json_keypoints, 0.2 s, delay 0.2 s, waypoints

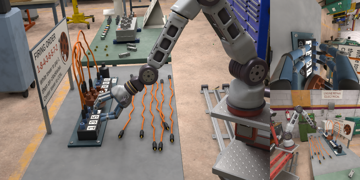R 836 -420 119, 57 -60 -56, 32 -47 82, 24, tips 18 -20 147, 18 20 146, -18 20 147, -18 -20 146. Base. Camera 1684 408 773, -72 -54 -43, -57 82 -8
{"arm": {"points": [767.8, -348.5, 186.2, 829.4, -409.9, 100.6, 843.6, -430.6, 137.1], "thumb": [18.2, -20.4, 146.5], "index": [18.4, 19.9, 146.3], "middle": [-18.4, 20.1, 146.7], "ring": [-18.4, -20.3, 146.5]}, "base": [0.0, 0.0, 0.000]}

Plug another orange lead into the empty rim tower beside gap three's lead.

{"arm": {"points": [767.5, -355.2, 199.4, 814.9, -406.7, 99.3, 849.4, -411.1, 128.2], "index": [18.4, 20.5, 146.1], "middle": [-18.4, 20.5, 146.8], "ring": [-18.4, -20.4, 146.1]}, "base": [-0.1, -0.1, 0.000]}
